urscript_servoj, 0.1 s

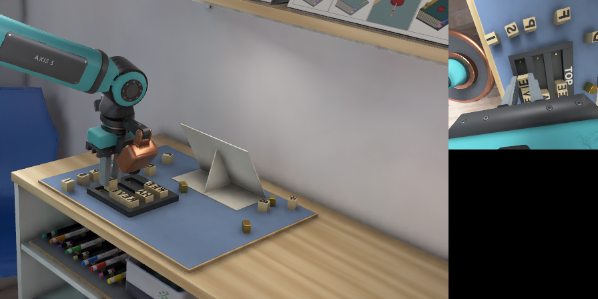R joints 8 -8 121 9 68 80, 545 -40 838, 1 14 -99, 100 -3 0, 21. Camera -392 -1174 1490, 70 61 -36, 68 -73 7
servoj([0.1475, -0.1356, 2.1113, 0.1540, 1.1830, 1.3931])
rq_move(207)

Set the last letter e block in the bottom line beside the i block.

servoj([0.1478, -0.1281, 2.1294, 0.1555, 1.1575, 1.3883])
rq_move(255)
